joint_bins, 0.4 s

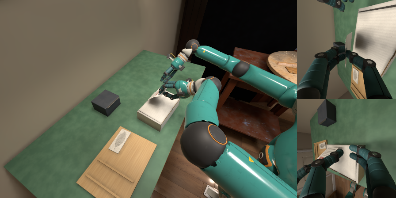R joints 93 56 -38 68 -84 73 -60, 705 -161 145, 33 60 -73, 8 -79 -61, 14, tips 0 -16 145, 12 15 147, -12 15 147. L joints 133 35 -92 96 -128 81 -79, 636 -42 172, 82 4 -57, -57 -3 -82, 0, tips 0 4 145, 12 -8 146, -12 -8 147. Torso joints 384. Base. Camera 421 409 641, 38 -57 -73, -81 -58 2

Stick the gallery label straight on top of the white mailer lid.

129 117 121 135 118 118 143 27 128 128 128 128 128 128 128 128 128 119 126 134 116 155 122 113 0 128 128 128 128 128 128 128 128 128 128 128 128 128
